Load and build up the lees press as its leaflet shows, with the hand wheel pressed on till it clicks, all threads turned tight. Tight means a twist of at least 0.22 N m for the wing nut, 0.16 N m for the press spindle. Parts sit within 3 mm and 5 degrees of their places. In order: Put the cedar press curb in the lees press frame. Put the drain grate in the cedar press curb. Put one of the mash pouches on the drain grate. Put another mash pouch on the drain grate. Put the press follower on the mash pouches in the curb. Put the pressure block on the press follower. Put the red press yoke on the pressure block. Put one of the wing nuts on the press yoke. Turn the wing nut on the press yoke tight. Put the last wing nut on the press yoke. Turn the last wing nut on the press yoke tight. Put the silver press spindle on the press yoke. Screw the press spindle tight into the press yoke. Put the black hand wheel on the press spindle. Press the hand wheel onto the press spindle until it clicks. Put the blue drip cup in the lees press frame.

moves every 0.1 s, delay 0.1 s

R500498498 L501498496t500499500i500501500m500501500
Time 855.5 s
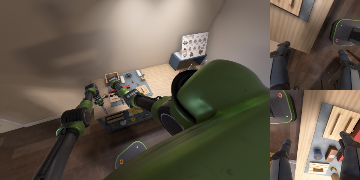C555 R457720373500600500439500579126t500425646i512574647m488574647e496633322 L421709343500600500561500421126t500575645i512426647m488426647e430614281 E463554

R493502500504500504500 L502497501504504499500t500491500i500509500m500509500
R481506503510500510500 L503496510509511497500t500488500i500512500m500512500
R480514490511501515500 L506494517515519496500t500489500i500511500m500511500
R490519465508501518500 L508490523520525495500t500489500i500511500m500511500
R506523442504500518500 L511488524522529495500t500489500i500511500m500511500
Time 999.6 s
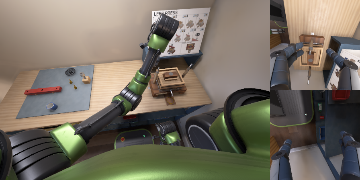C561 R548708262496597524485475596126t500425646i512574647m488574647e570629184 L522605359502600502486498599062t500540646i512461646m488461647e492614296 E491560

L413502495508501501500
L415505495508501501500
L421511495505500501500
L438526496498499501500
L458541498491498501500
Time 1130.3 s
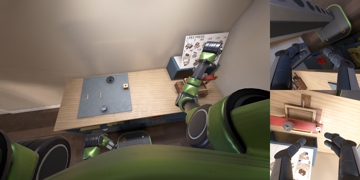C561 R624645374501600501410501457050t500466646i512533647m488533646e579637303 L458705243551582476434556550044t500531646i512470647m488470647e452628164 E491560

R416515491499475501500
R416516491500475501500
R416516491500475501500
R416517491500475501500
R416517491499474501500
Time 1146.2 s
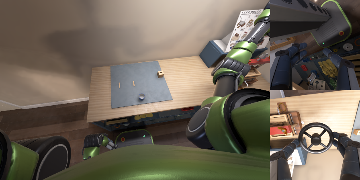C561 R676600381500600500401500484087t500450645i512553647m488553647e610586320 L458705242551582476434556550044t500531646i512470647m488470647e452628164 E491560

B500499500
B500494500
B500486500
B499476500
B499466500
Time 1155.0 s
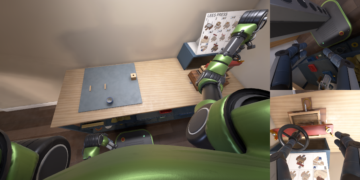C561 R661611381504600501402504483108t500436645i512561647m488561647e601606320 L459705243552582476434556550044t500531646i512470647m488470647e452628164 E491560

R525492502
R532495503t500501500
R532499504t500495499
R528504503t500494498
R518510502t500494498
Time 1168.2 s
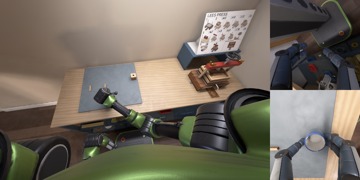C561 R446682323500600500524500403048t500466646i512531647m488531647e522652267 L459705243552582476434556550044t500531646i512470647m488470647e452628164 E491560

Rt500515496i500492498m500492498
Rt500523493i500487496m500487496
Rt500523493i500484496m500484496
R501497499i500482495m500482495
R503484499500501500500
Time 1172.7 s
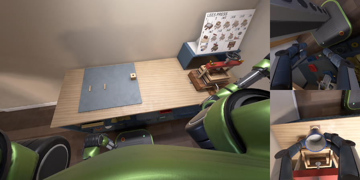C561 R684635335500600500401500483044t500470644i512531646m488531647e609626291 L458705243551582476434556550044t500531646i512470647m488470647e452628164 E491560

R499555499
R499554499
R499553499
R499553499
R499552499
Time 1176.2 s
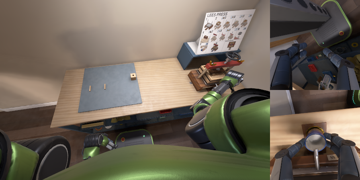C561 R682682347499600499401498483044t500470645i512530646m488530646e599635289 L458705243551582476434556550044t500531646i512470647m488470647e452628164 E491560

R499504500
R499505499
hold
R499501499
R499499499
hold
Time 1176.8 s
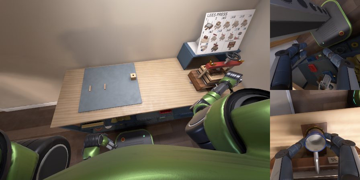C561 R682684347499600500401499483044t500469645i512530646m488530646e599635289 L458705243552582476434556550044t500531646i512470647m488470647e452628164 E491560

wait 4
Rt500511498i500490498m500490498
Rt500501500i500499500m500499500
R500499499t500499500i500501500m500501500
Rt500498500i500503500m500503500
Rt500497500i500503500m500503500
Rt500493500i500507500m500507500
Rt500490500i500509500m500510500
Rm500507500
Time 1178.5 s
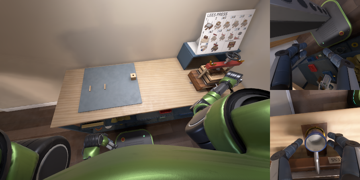C561 R682684347499600499401498483067t500457645i512542646m488541647e599635289 L458705243551582476434556550044t500531646i512470647m488470647e452628164 E491560

R500455495
R501452486
R503452474
R505457460
R507461450
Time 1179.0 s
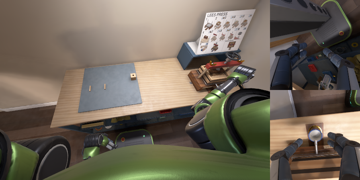C561 R683666343499600500401499483068t500457645i512542646m488541647e601634289 L458705243551582476434556550044t500531646i512470647m488470647e452628164 E491560

R507468449
R505475457500500500500
R503483470
R501491484
hold
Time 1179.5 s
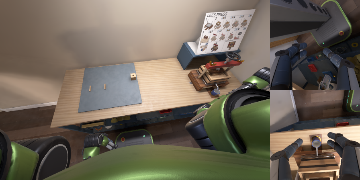C561 R686652324499600500401499483068t500457645i512542646m488541647e604636281 L458705243551582476434556550044t500531646i512470647m488470647e452628164 E491560

hold
hold
hold
hold
hold
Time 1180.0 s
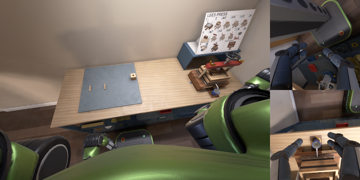C561 R686652322499600500401499483068t500457645i512542646m488541647e604636281 L458705243551582476434556550044t500531646i512470647m488470647e452628164 E491560

hold
hold
hold
hold
hold
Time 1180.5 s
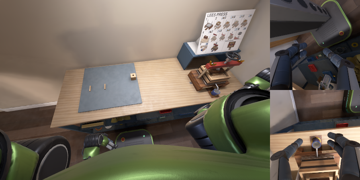C561 R686652322499600500401499483068t500457645i512542646m488541647e604636281 L458705243551582476434556550044t500531646i512470647m488470647e452628164 E491560

done
